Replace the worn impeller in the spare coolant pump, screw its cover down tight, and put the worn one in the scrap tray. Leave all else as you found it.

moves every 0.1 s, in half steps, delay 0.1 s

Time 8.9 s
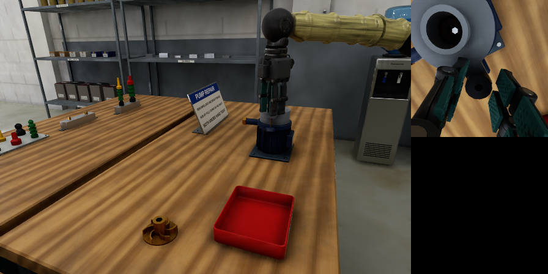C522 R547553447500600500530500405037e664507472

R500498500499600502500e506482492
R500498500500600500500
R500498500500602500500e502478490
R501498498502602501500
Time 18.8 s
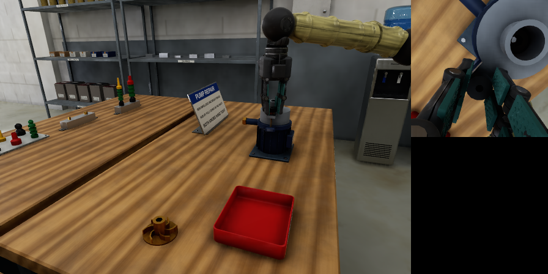C522 R547553448500600500599500514026e663514475

R500498496501400498500e493518506
R500498496501398498500
R500498496501406498500
R500498496501424498500
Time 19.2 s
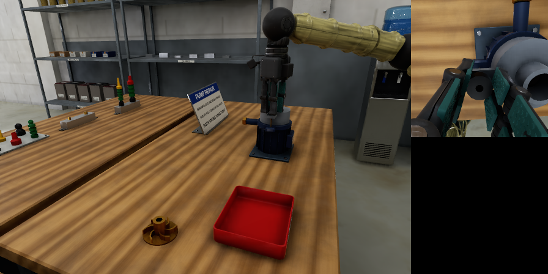C522 R547553448499600500561501579026e662518477

R500498496501460498510e493506501
R500500496501510498500
R500498496503554499500
R499498497502582501500e502488496
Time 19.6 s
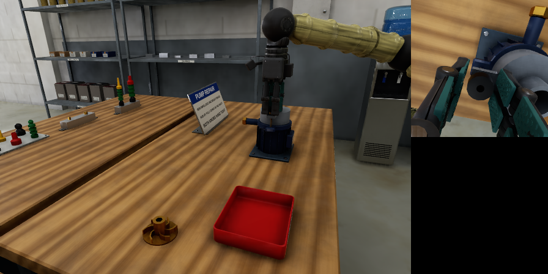C522 R547553448500600500550500587036e662519477

R498500499500598500500
R499500502500602500500e502486495
R500498500500602500500
R501498498499602502500e504486495
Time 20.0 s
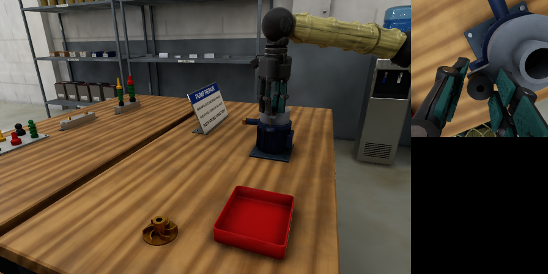C522 R547553448500600500595500531036e662516476

R501498498501600503500
R501500498500602500500e504484495
R501500498500602500500
R500500500500602500500e503484493
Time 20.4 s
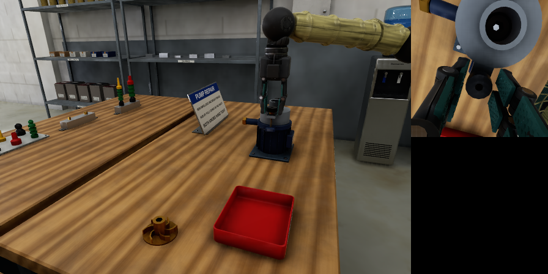C522 R547553447500600500590500456036e663512475

R500498500500602500500
R500498500502602501500e503482493
R499498497502602501500
R499498497499602502500e503482493
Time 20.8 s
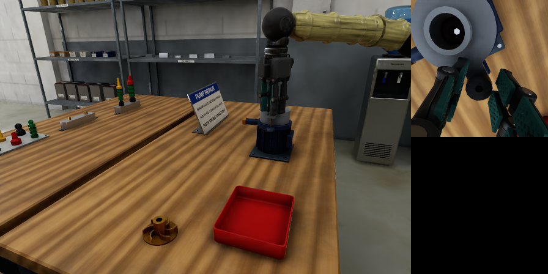C522 R547553448500600500533500405036e664508473

R500500500499602502500
R500500500500600500500e504480491
R501498498500600500500
R501498498502602501500e505478489
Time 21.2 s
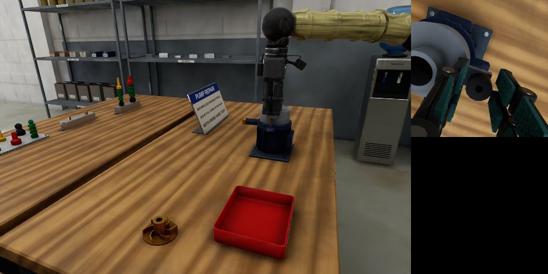C522 R547553448500600500457500410036e665504471

R501498498502602501500
R498500499499602502500e503476488
R498498499499604502500e503478488
R500498500500606500500
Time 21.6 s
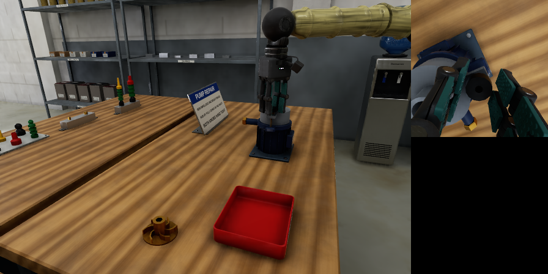C522 R547553447500600500406500466036e666498468

R501500498500606500500e503472484
R501498498502606501500
R500500500502606501500e504470482
R501498498499596502500
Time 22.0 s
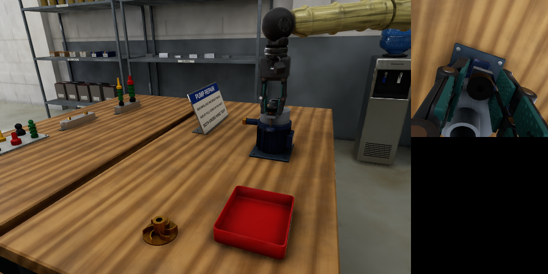C522 R547553448500600500411500545036e666492465

R501498498499578502500e502476486
R501498498500554500500
R500500500500524500500
hold
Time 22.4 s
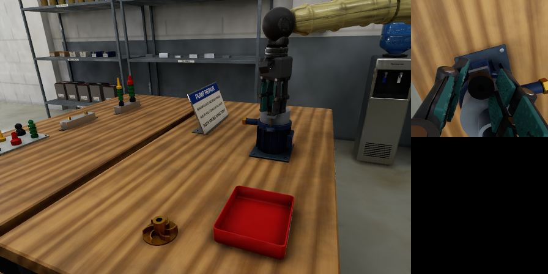C522 R547553447500600500445500583036e667486461

R500500500
hold
hold
hold
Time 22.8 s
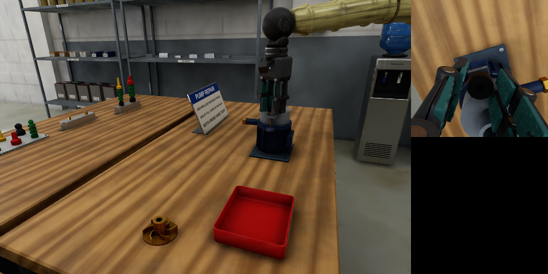C522 R547553447500600500445500583036e667486461

R499498497
hold
hold
hold
R500500500500476500485e499512506
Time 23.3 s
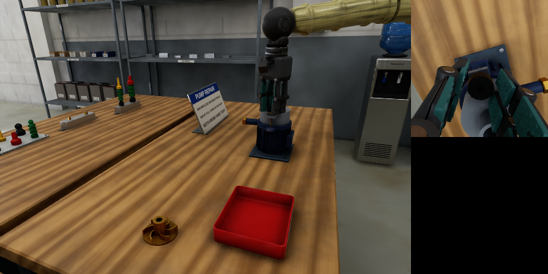C522 R547553447500600500445500583036e667486461

R499500497500448500500
R498500499500422500500e499526517
R502498496501402498500e496532523
R500498496501394498500
